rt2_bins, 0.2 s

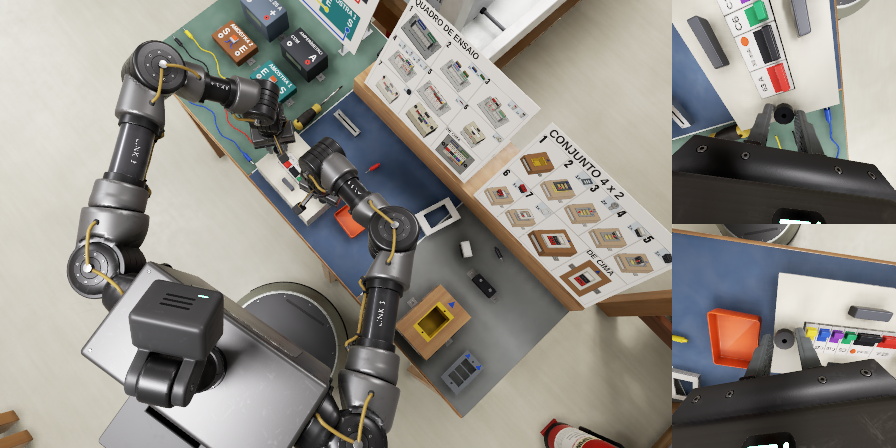R 479 87 952, 0 0 -100, -9 100 0, 32. L 530 278 953, 0 0 -100, -69 72 0, 32. Base. Camera 218 -131 2184, 17 12 -98, 55 -83 0

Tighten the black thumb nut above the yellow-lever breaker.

0 128 128 128 128 128 128 160 128 128 128 128 128 128 161 128 128 128
